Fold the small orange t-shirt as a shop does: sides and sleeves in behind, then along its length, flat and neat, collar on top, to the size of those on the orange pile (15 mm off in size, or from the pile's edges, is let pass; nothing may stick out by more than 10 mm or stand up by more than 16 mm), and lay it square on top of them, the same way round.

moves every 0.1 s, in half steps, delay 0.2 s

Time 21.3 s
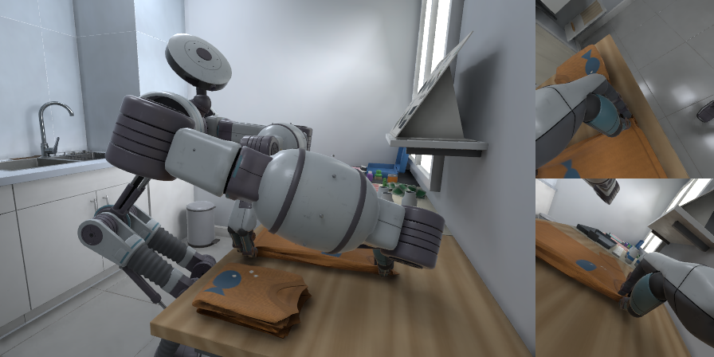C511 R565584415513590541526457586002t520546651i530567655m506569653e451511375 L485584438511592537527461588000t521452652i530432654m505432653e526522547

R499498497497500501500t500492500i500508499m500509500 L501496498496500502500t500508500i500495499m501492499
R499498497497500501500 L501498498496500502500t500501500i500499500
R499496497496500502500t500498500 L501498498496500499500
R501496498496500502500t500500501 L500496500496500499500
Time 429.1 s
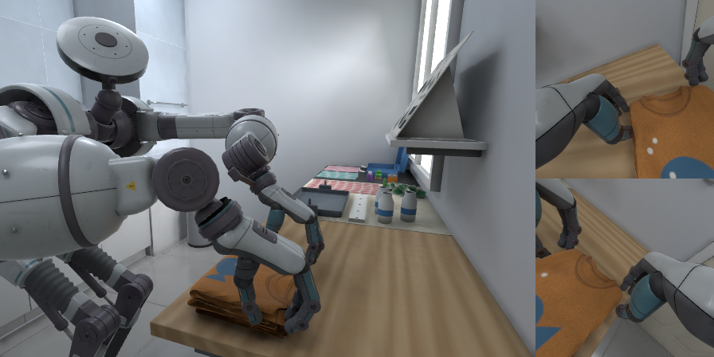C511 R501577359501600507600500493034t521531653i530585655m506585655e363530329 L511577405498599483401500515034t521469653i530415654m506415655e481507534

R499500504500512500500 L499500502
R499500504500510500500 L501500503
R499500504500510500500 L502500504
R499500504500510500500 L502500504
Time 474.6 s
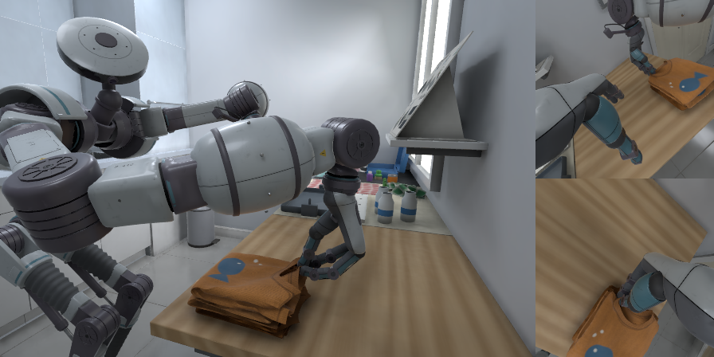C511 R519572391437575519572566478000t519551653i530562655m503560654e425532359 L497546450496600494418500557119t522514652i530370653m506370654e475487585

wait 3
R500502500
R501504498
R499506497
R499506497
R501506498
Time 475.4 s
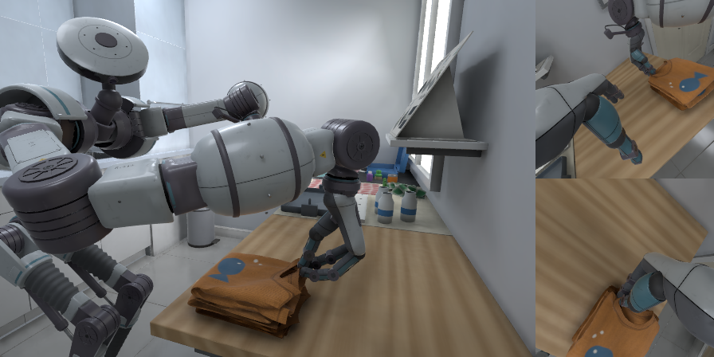C511 R519572391437575519572566478000t519551653i530562655m503560654e425533359 L497546450496600494418500557119t522514652i530370653m506370654e475487585

R501504498
R500504500
hold
hold
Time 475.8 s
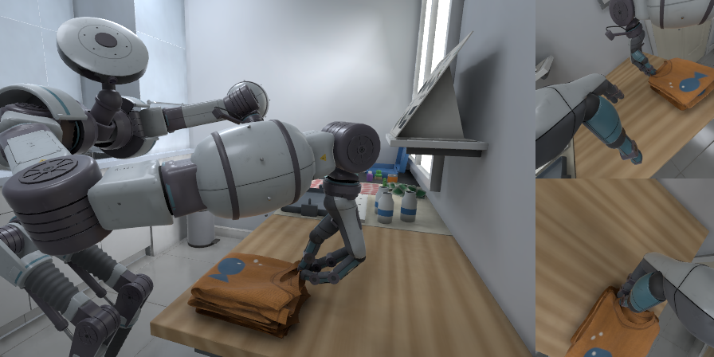C511 R519574391437575519572566478000t519551653i530562655m503560654e425533359 L497546450496600494418500557119t522514652i530370653m506370654e475487585

hold
Rt506529487i498481491m503492495
R500498500t504510495i499499499m502503499
Rt502490499i500514500m501515500
Rt502481501i500519501m500523502
Rt503480501i499521500m502520500
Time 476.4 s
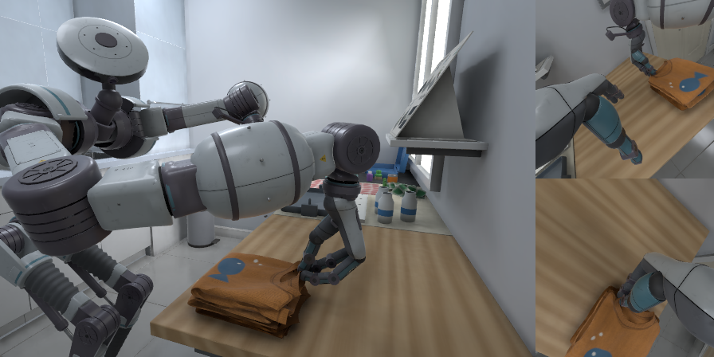C511 R519574391437575519572566478000t519551653i530562655m504562654e425533359 L497546450496600494418500557119t522514652i530370653m506370654e475487585

Rt501487501i499512500m501510500
Rt500496500i500504499
hold
Rt500501500i500499500
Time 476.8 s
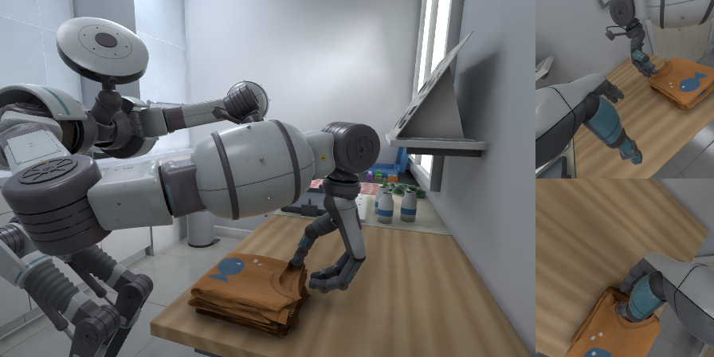C511 R519574391437575519572566478032t522532653i530584655m506584654e425533359 L497546450496600494418500557119t522514652i530370653m506370654e475487585

R503498499t500501500
hold
hold
hold
R501498498
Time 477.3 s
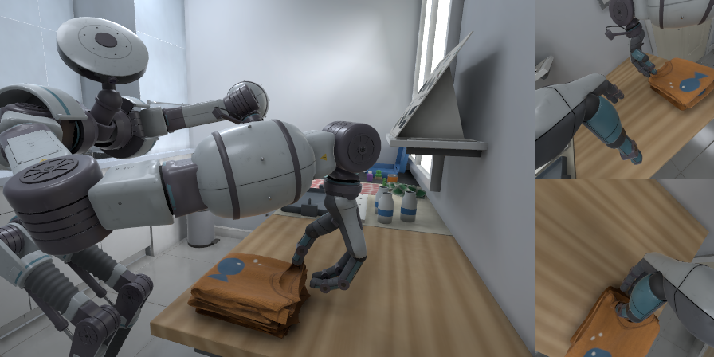C511 R519573391437575519572566478031t522532653i530583655m506584654e425533359 L497546450496600494418500557119t522514652i530370653m506370654e475487585

hold
R503498499
R503498499
R507498500
R510500500
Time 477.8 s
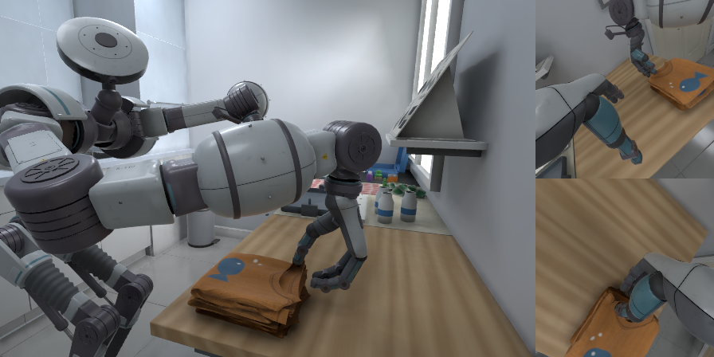C511 R520573390437575519572566478031t522532653i530583655m506584654e425533359 L497546450496600494418500557119t522514652i530370653m506370654e475487585

R513500499
R516498499e507490507
R517496497
R516496494
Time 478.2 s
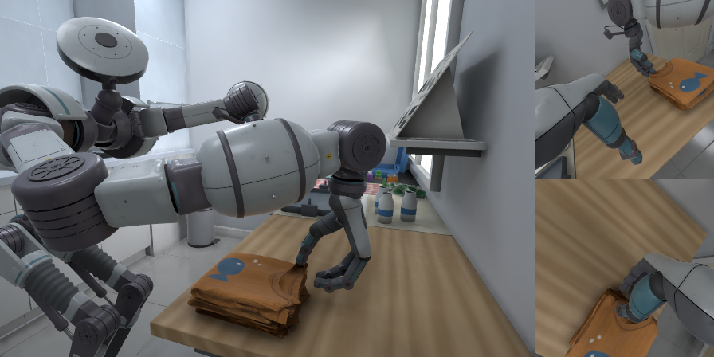C511 R522573390437575519572566478031t522532653i530583655m506584654e427532360 L497546450496600495418500557119t522514652i530370653m506370654e475487585

R513498492
R510494490499500497500
R509488487499500494500
R506480480498500492500
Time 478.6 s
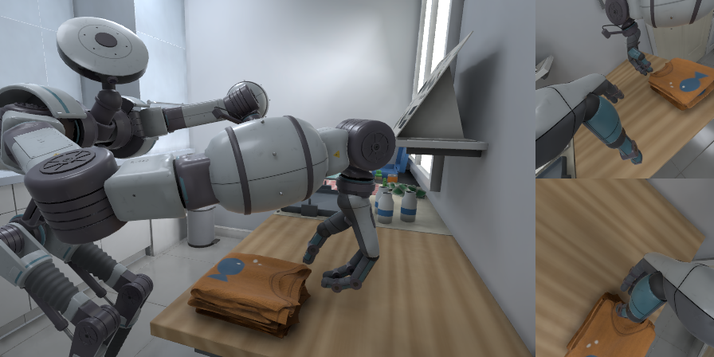C511 R525572389437575519572566478031t522532653i530583655m506584654e430531362 L497546450496600495418500557119t522514652i530370653m506370654e475487585

R505476475498500492500
R503474471497500493500
R503474471497500493500
R503476475
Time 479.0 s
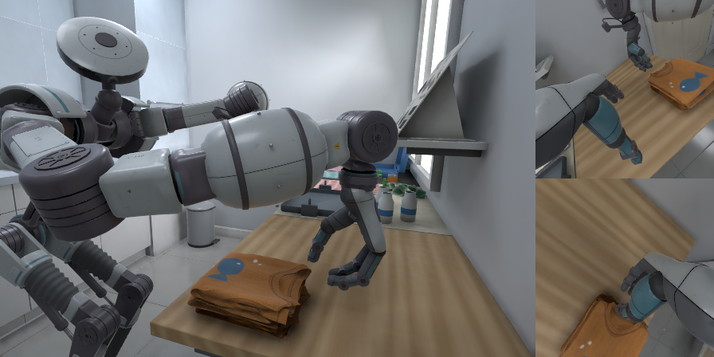C511 R527569385441578518575562478031t522532653i530583655m506584654e429529361 L497546450496600494418500557119t522514652i530370653m506370654e475487585

R499480480499500497500
R499488487
R500494493
hold
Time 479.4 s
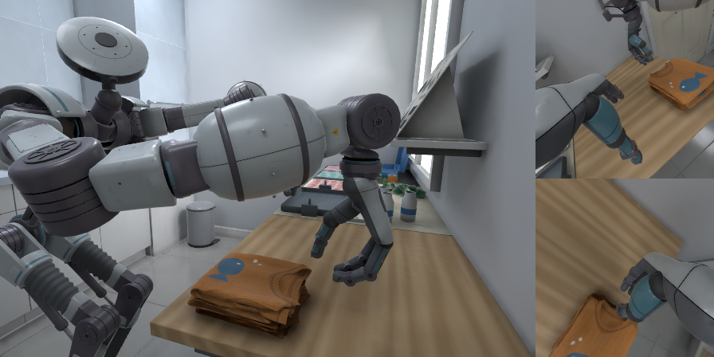C511 R527564380443580517577559477031t522532653i530583655m506584654e427526359 L497546450496600494418500557119t522514652i530370653m506370654e475487585

hold
hold
R489496498499498494500t500503500i500496500m500497500
R480494494500496490500t500504500i500494500m500495500
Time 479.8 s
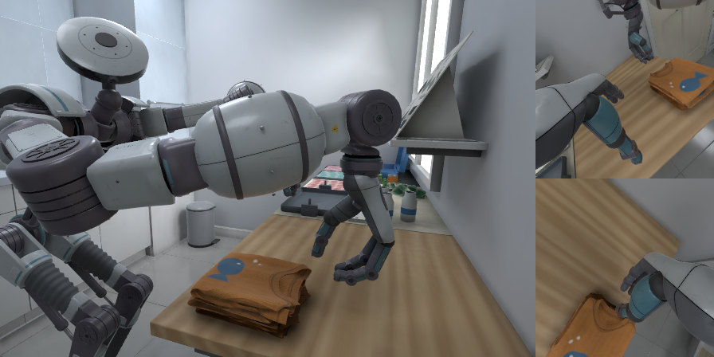C511 R527563379443581517577559477031t522532653i530583655m506584654e427526359 L497546450496600494418500557119t522514652i530370653m506370654e475487585

R474492489499496487500t500504500i500494500
R468492490499494487500t500504500i500494500m500495500
R466492489500494486500t500503500i500494500m500495500e443502459
R463490487501494484500t499503500i500494500m500495500
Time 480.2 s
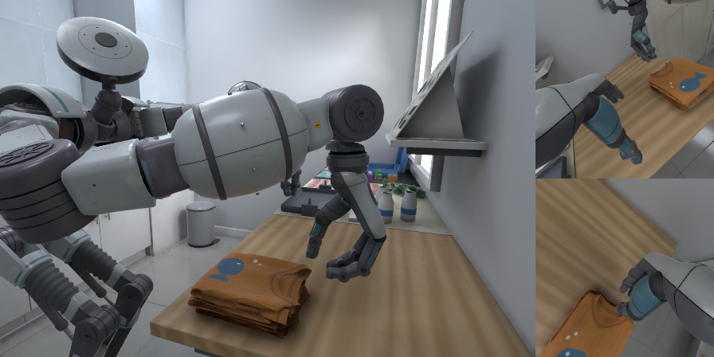C511 R523562377449585515582553479022t522536653i530578655m506579654e421527354 L497546450496600494418500557119t522514652i530370653m506370654e475487585

R460492487501494481500t499504500i500494500m500495500
R459492486499492480500t500504500i500494500m500495500
R456492487500492478500t500504500i500494500m500495500
R456494487501492477500t500504500i500495499m500495500
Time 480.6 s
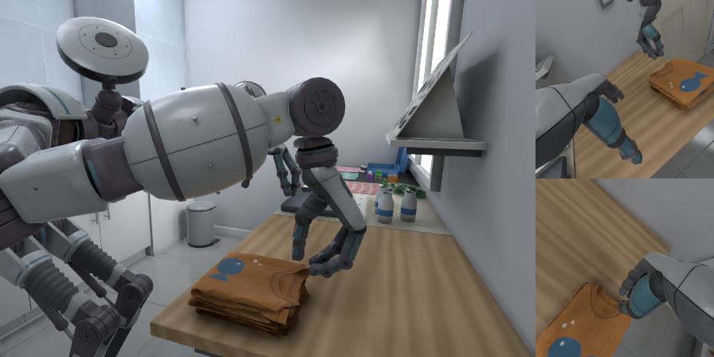C511 R516560375460591512589542483011t521540653i530570655m506573654e409528345 L497546450496600494418500557119t522514652i530370653m506370654e475487585

R455496488500490476500t500504500m500495500
R455496488500490476500t500504500m500495500
R458500490500492478500t500504500
R460502492501494481500t500504500
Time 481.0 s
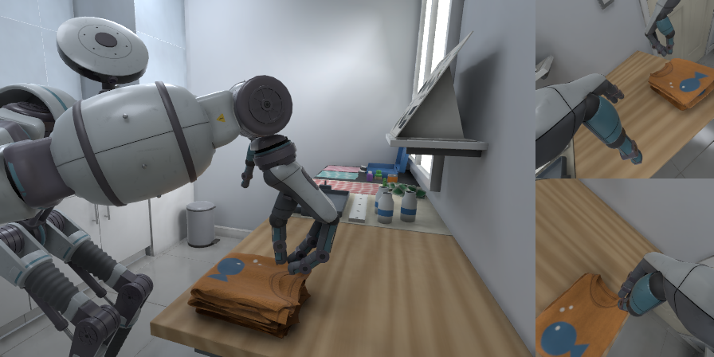C511 R507559372476597509596525489000t522545653i530564654m506567655e391529337 L497546450496600494418500557119t522514652i530370653m506370654e475487585

R460508494500494483500t500505500
R460510494500494483500t500503499i500498500m500499500
R463514497500494486500t501513495i500491497m501496498
R469516496500494486500t502517493i500487495m501494497
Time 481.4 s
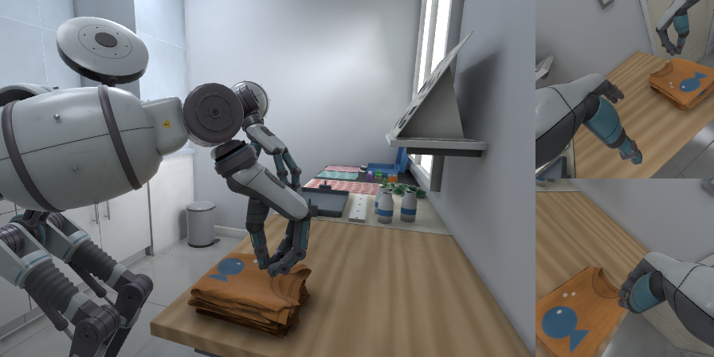C511 R499560371490599507599511494000t521549654i530565654m506564655e374528331 L497546450496600494418500557119t522514652i530370653m506370654e475487585

R478520497501494488500t501509497i500493497m500498498
R485522497501496491500t500501500i499498499m500501500
R491524499t500500499i499499500
R494528498t500500499m500501501
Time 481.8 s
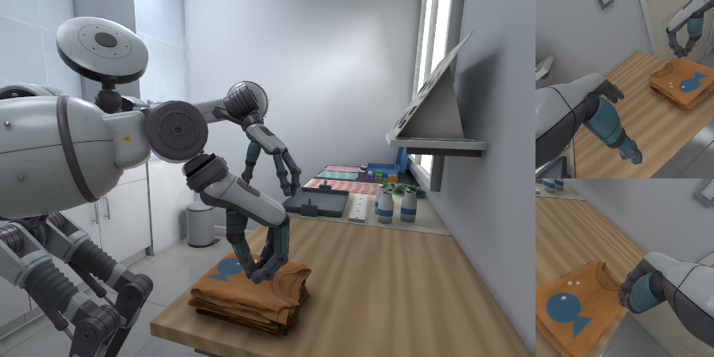C511 R493564370499600507600501499000t521551652i531564654m506562653e361525328 L497546450496600494418500557119t522514652i530370653m506370654e475487585

R496526499
R498524499t500502500
R500520500i500498499e500498500
R500518500t501503500e500498500
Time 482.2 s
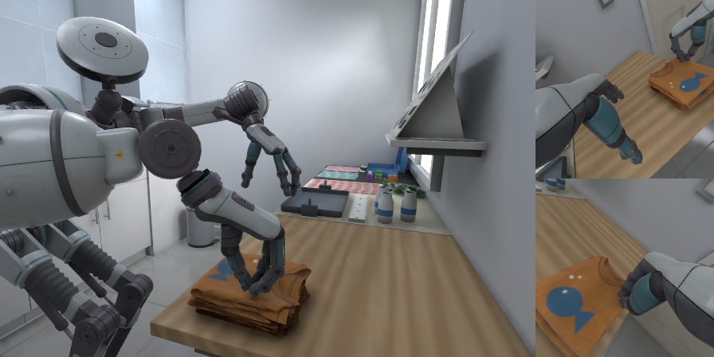C511 R492569370500600507600500499000t521549652i530564655m506563654e358525328 L497546450496600494418500557119t522514652i530370653m506370654e475487585

R501514498t502508498i500494498m500496499e500498500
R500514500t503520493i499486495m500492497
R500512500t505531486i499479490m501489494
R500512500t505531486i498479490
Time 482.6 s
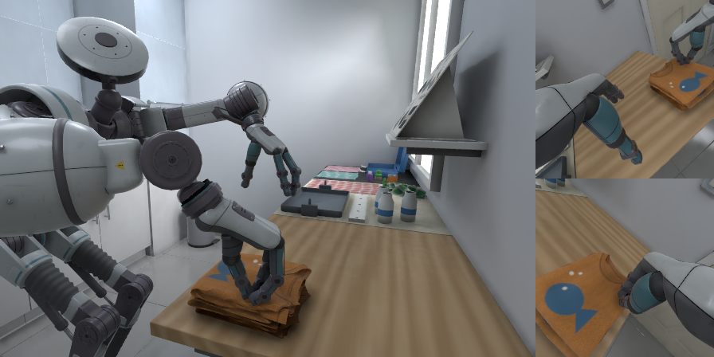C511 R492573370500600507600500499000t521550653i530564655m506562654e357525328 L497546450496600494418500557119t522514652i530370653m506370654e475487585

R500510500i499478489m501492495
R500508500
R500506500i497479490
R500506500
